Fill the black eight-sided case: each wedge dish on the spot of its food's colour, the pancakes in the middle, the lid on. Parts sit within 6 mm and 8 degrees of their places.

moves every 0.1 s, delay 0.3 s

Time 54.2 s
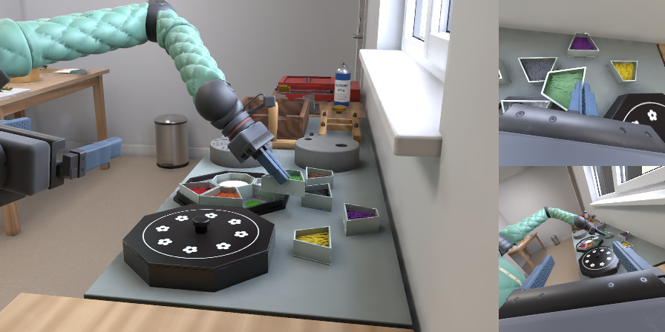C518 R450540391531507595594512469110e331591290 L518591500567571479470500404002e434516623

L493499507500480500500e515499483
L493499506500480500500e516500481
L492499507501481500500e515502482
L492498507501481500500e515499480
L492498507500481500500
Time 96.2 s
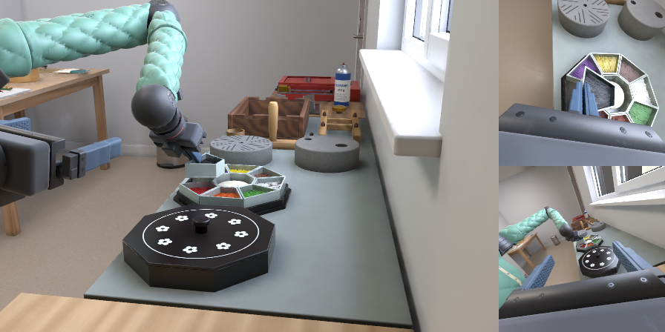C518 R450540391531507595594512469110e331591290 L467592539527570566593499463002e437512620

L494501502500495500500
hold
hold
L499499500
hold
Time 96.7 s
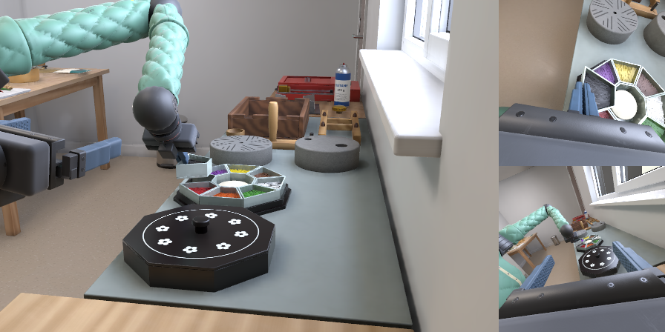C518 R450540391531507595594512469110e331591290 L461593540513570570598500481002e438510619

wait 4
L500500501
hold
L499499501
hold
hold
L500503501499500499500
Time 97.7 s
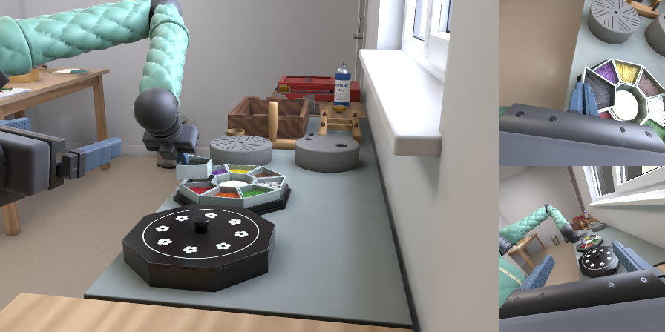C518 R450540391531507595594512469110e331591290 L462593540513570570598500481002e438511619

L501507501
L503509501
L504509500
L503509500
L501509500
L500509500
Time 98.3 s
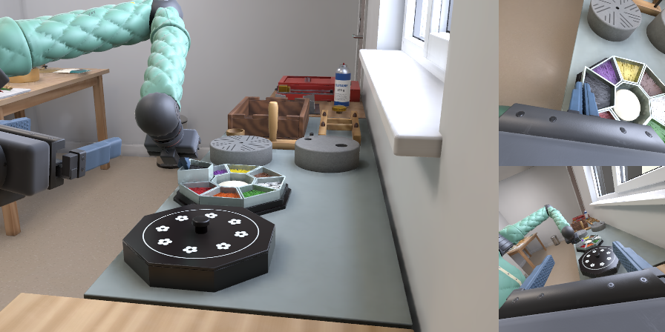C518 R450540391531507595594512469110e331591290 L463597540514571569598500481002e439513618

L499509501
L499507501
L498506501e504501496
hold
hold
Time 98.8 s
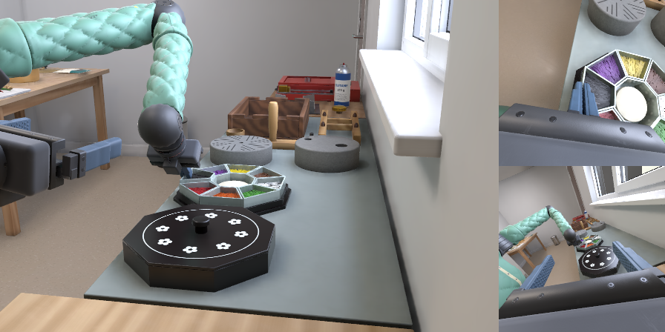C518 R450540391531507595594512469110e331591290 L463602539514571569598500481002e440516617

hold
L500499501500500500540
L500499501500500500540
L499499501500500500540
L499499501500500500519
hold
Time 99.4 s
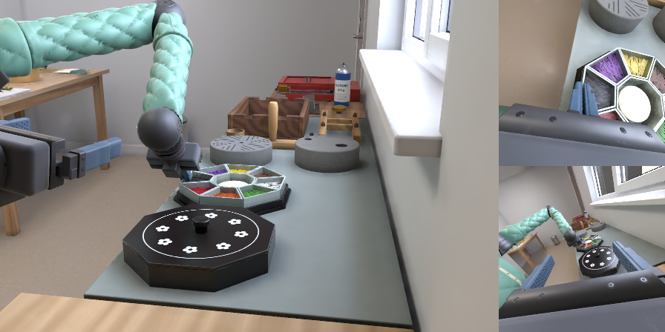C518 R450540391531507595594512469110e331591290 L463603539514571569598500481016e440515617

hold
L499495501
L499488501
L501481494499503499500
L503475483499509500500
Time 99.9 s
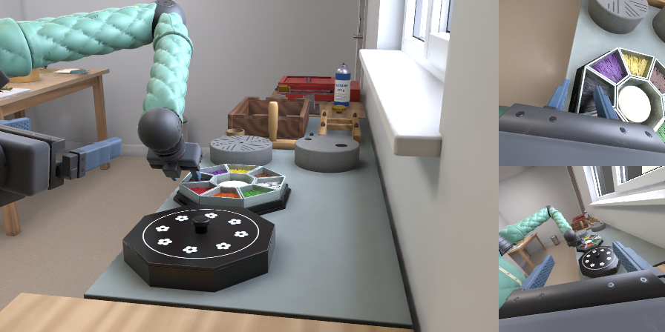C518 R450540391531507595594512469110e331591290 L463603539514571569598500481046e440515617

L505476472500514500500e513483479
L507484464500517500500e518485472
L508491462499518500500e518490471
L508494461499519500500e518492470
L508495462499519500500e517493470
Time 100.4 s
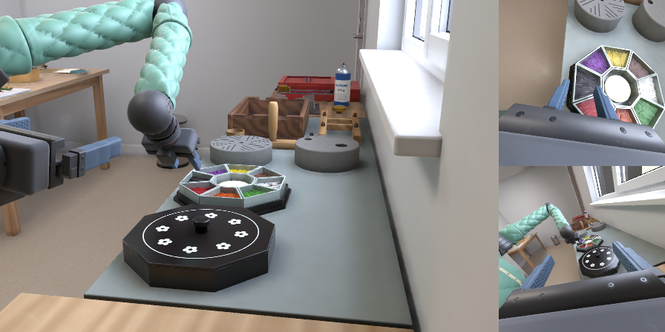C518 R450540391531507595594512469110e331591290 L466593528526571565593499463046e444508610

L508495460500520501500e517493470
L507495460500519501500e515492471
L507496461499519500500e513495473
L507495461499519500500e511495475
L507495461499519500500e510494476
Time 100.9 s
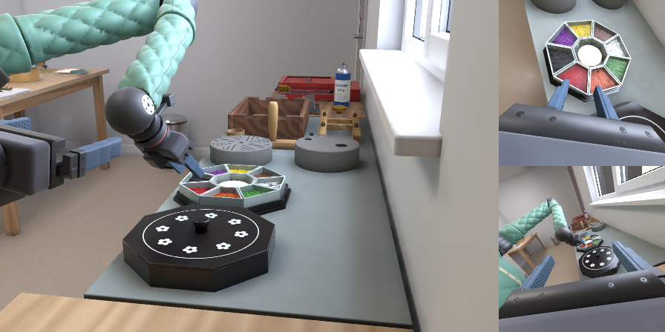C518 R450540391531507595594512469110e331591290 L470590506546572551574500433046e452503595

L507495460499519500500e509494477
L506494460499519500500e509497478
L506495459499519501500e508497478
L506496460499519501500e507497479
L506496461500519500500e507499481
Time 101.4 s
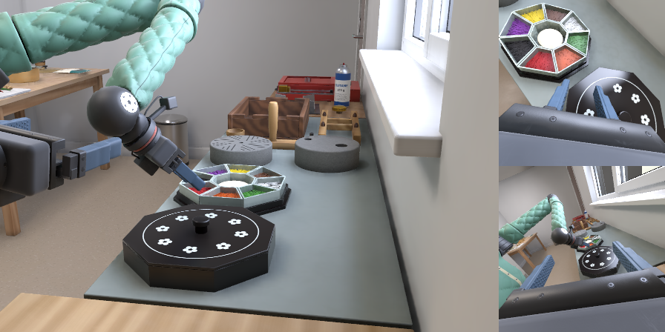C518 R450540391531507595594512469110e331591290 L474588484561573531546500411046e457499582

L505497464500518500500e506500482
L504500470499515501500e505502486
L502502479499510500500e505504489
L500503488499506500500
L500502496
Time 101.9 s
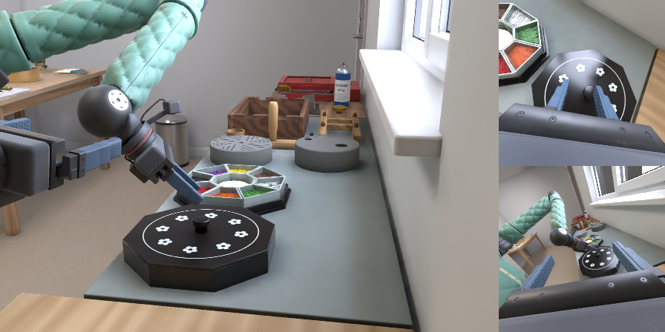C518 R450540391531507595594512469110e331591290 L478587464567574510515500401046e460497573

L500499500500501500500
L499499501
hold
hold
hold
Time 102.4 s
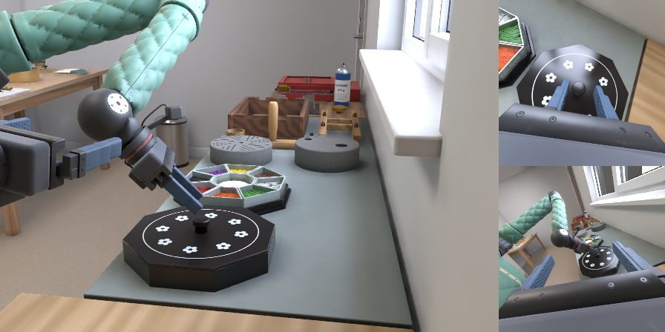C518 R450540391531507595594512469110e331591290 L478588460567574506509500400046e461498571

L502505502
L505511503
L505517504
L504519503e505514496
L502516502e504510494
L500510501
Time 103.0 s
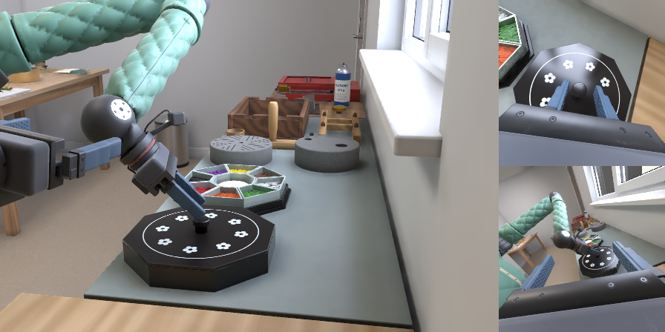C518 R450540391531507595594512469110e331591290 L480593461567574506509500400046e462501571

hold
hold
L499499501
hold
L499499501500499500460
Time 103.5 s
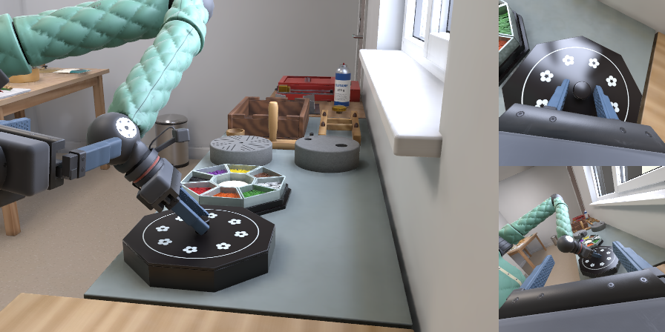C518 R450540391531507595594512469110e331591290 L481598461567574506509500400046e463504570

L499499501500499500460
L499499501500500500460
L499499501500500500490
L499498501500500500490
L499492501500500500490
L500484502
L501473510e493487514
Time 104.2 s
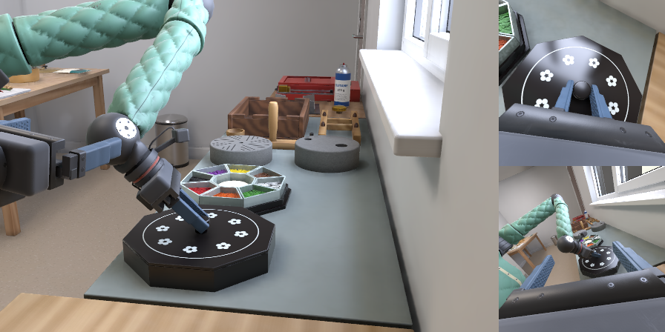C518 R450540391531507595594512469110e331591290 L481599461567574507510500400031e463504570

L502466521e487483527
L504469535499501499500e480484540
L507479545e477493549
L508487551e474500553
L509492552e473506553
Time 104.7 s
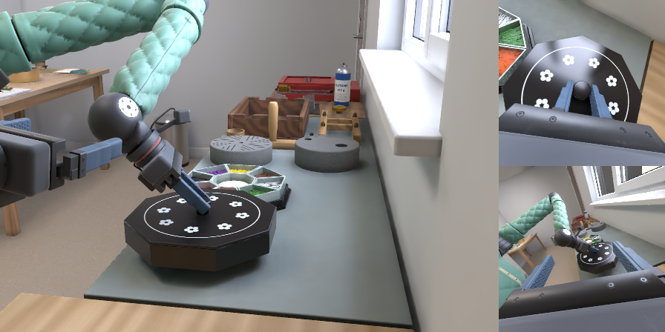C518 R450540391531507595594512469110e331591290 L482587467567574506509500400031e456497582

L509494552500500500500e470507552
L508494551e468507550
L507495551501501500500e466510548
L508495552e463512548
L508496553e461515546
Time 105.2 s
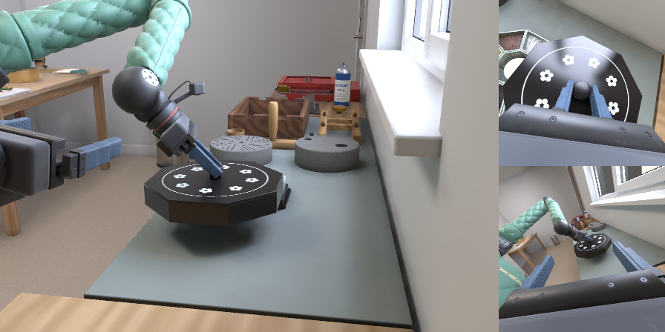C518 R450540391531507595594512469110e331591290 L486582494567574505508499400031e439498612

L508497551e461527546
L507500548e463532541
L506504544e466527534
L504508531500500499500e477517521
L502511516
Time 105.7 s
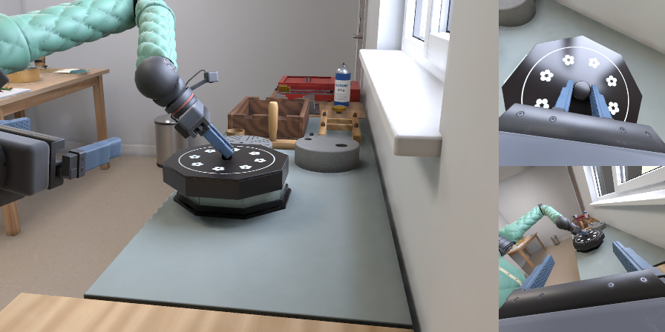C518 R450540391531507595594512469110e331591290 L491581521567574505507500400031e417510638

L501507506
hold
hold
hold
hold
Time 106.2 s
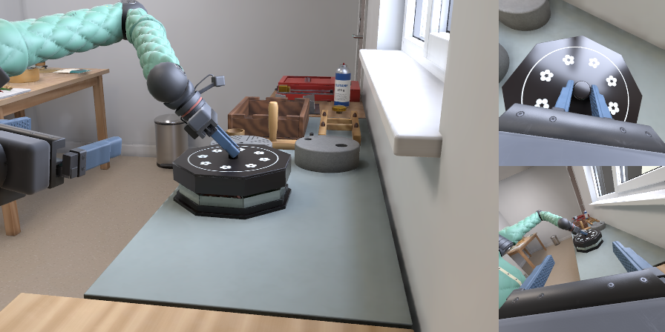C518 R450540391531507595594512469110e331591290 L493586533567574505507500400031e410515644

L499498500
hold
hold
hold
L499498499
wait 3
L499503501500501500500
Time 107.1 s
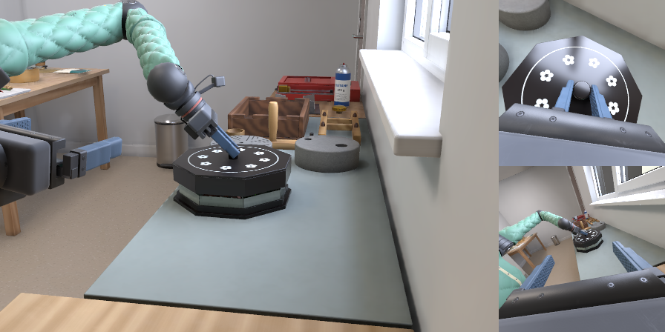C518 R450540391531507595594512469110e331591290 L493586533567574505507500400031e410515644

L499509502
L499513502
L499514501
L498513500
L498510500
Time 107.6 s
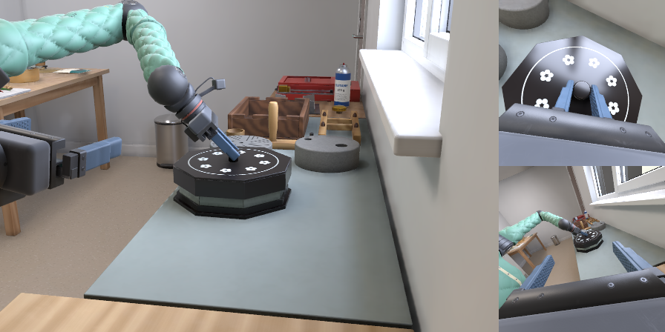C518 R450540391531507595594512469110e331591290 L493589533567574504506500400031e410517644

L498508500e505509498
L499506500e504512499
Le504507498
hold
hold
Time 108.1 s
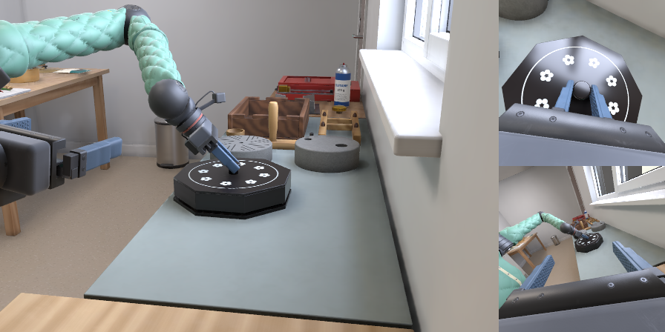C518 R450540391531507595594512469110e331591290 L493596533567574504506500400031e412521644

hold
L499499500500500500529
hold
hold
hold
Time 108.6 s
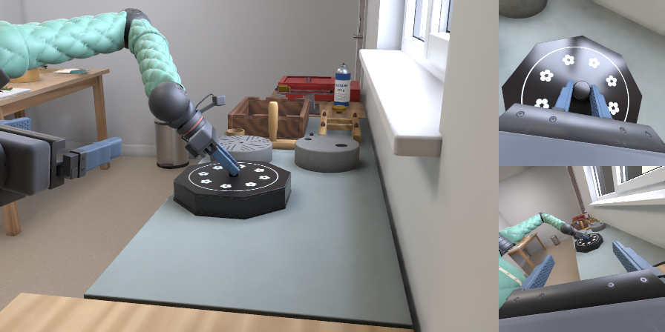C518 R450540391531507595594512469110e331591290 L493597533567574504506500400031e412522644

hold
hold
L499497501
L499491501
L499484502
L497472510
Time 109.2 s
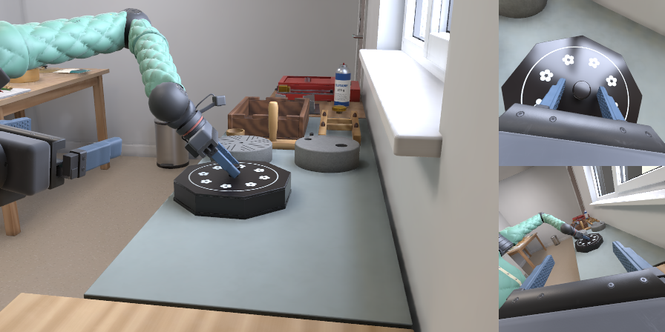C518 R450540391531507595594512469110e331591290 L493596533567574504506500400060e411522644

L494463519e475495516
L491459529e465498520
L489461534e461505521
L490465535e461509520
L491471531
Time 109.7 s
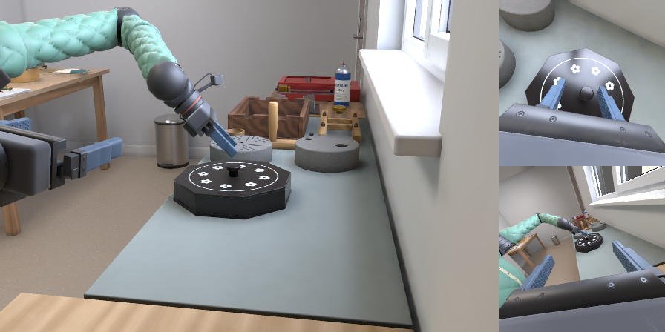C518 R450540391531507595594512469110e331591290 L491582541567574504506500400060e400520651

L494479522
L496487513
hold
L499497502
hold
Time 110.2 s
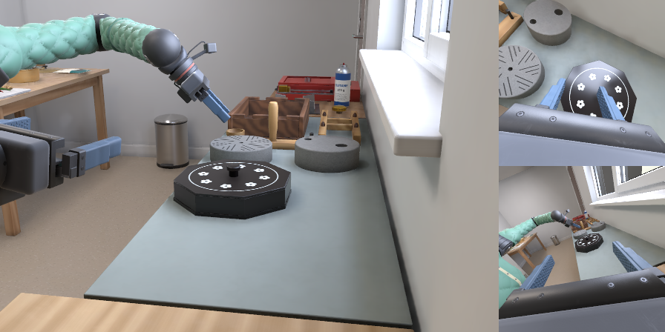C518 R450540392531507595594512469110e331591291 L487568554567574504506500400060e383525659

hold
hold
hold
hold
hold
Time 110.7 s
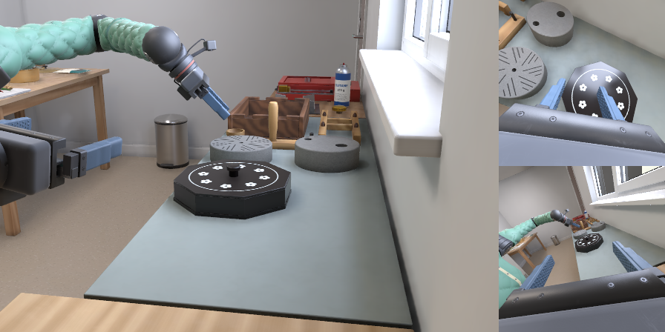C518 R450540392531507595594512469110e331591291 L487568555567574504506500400060e382526659

hold
hold
hold
hold
hold
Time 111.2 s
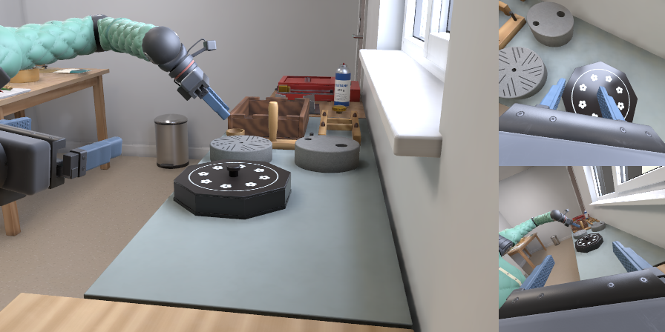C518 R450540392531507595594512469110e331591291 L487568555567574504506500400060e382526659

done
